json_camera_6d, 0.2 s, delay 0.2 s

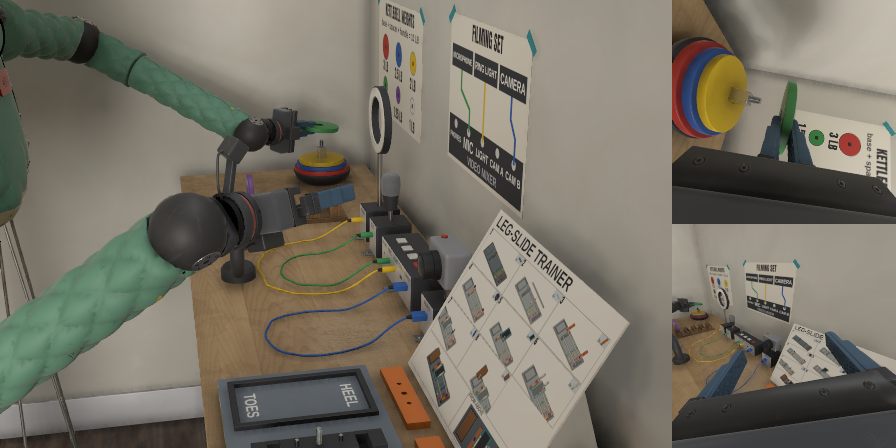R -32 -32 1171, 64 -19 74, 74 -10 -67, 110. L -70 -258 2426, 69 -15 71, 11 -95 -31, 11. Base. Camera 738, -1 -94 -34
{"right": {"position": [-0.032, -0.032, 1.171], "rotation": [-0.207, -0.975, -0.077, 0.739, -0.104, -0.665], "gripper": 0.110}, "left": {"position": [-0.070, -0.258, 2.426], "rotation": [-0.715, -0.288, 0.637, 0.105, -0.945, -0.309], "gripper": 0.011}, "base": [0.000, 0.000, 0.000]}

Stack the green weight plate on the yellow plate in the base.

{"right": {"position": [-0.033, -0.032, 1.170], "rotation": [-0.206, -0.975, -0.079, 0.739, -0.102, -0.665], "gripper": 0.110}, "left": {"position": [-0.063, -0.241, 2.456], "rotation": [-0.723, -0.231, 0.651, 0.000, -0.942, -0.334], "gripper": 0.000}, "base": [0.000, 0.000, 0.000]}
